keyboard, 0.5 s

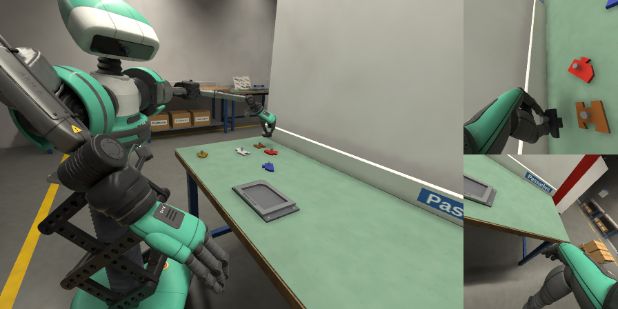R -68 312 255, 0 100 0, 100 0 -4, 96, tips 15 -12 123, 21 106 124, 4 106 125, -13 107 122, -28 104 102. L 230 344 1210, 18 91 37, -89 -1 46, 3, tips 15 -32 124, 16 -57 125, 6 -44 67, -10 -41 59, -21 -41 54. Base. Camera 424, 1 38 93, 100 -3 0

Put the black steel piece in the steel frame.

L> a23 r10 s124 q22 l1 x3 thumb 0 -5 -2 index 1 5 -2 middle 0 0 -3 ring 0 -1 -2 little -1 0 -3
